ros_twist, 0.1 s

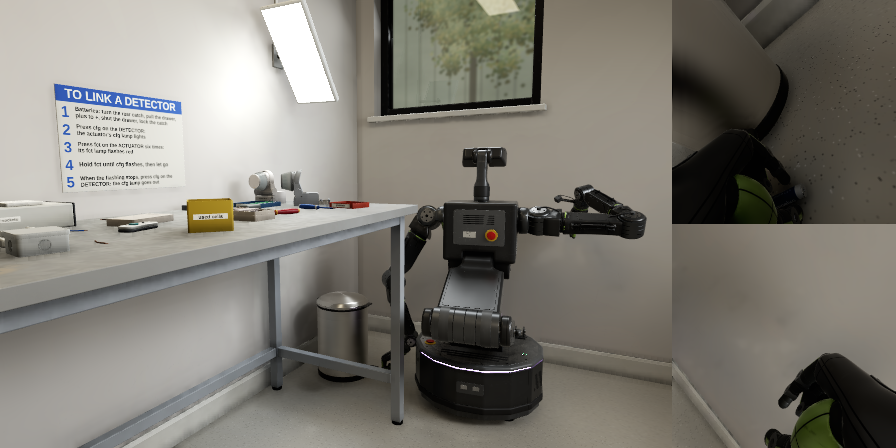R 368 -368 674, 0 0 -100, 99 16 0, 13, tips 15 27 124, 15 67 125, 6 43 75, -10 40 67, -22 39 59. L 66 399 18, 0 0 -100, -10 -100 0, 12, tips 15 -28 124, 15 -66 125, 6 -44 74, -10 -40 66, -22 -39 60. Base. Camera -2003 -194 988, 92 38 -12, 38 -92 -1

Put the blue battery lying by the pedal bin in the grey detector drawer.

right_twist: {linear: {x: 0.000, y: 0.000, z: 0.000}, angular: {x: 0.00, y: 0.00, z: 0.00}}
right_gripper: {position: 0.013}
right_thumb: {thumb_x: 0.000, thumb_y: 0.000, thumb_z: 0.000}
right_index: {index_x: 0.000, index_y: 0.000, index_z: 0.000}
right_middle: {middle_x: 0.000, middle_y: 0.000, middle_z: 0.000}
right_ring: {ring_x: 0.000, ring_y: 0.000, ring_z: 0.000}
right_little: {little_x: 0.000, little_y: 0.000, little_z: 0.000}
left_twist: {linear: {x: -0.013, y: 0.000, z: -0.001}, angular: {x: 0.00, y: 0.00, z: 0.00}}
left_gripper: {position: 0.012}
left_thumb: {thumb_x: 0.000, thumb_y: 0.000, thumb_z: 0.000}
left_index: {index_x: 0.000, index_y: 0.000, index_z: 0.000}
left_middle: {middle_x: 0.000, middle_y: 0.000, middle_z: 0.000}
left_ring: {ring_x: 0.000, ring_y: 0.000, ring_z: 0.000}
left_little: {little_x: 0.000, little_y: 0.000, little_z: 0.000}
cmd_vel: {linear: {x: 0.000, y: 0.000}, angular: {z: 0.00}}
